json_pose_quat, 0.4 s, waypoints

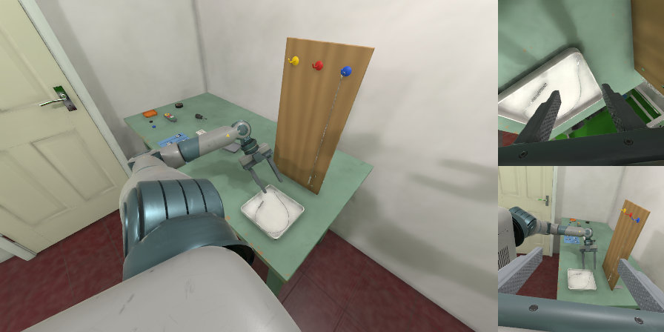R 374 -69 538, -11 96 -27, 99 12 3, 128. L 429 484 75, 26 -56 -79, 95 -1 32, 70. Camera 94 75 645, 36 65 -67, 88 -48 0
{"right": {"position": [0.374, -0.069, 0.538], "rotation": [0.444, -0.520, -0.604, -0.410], "gripper": 0.128}, "left": {"position": [0.429, 0.484, 0.075], "rotation": [0.311, 0.704, 0.631, -0.093], "gripper": 0.070}}

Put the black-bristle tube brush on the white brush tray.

{"right": {"rotation": [0.444, -0.520, -0.603, -0.411]}, "left": {"position": [0.419, 0.503, 0.165]}}
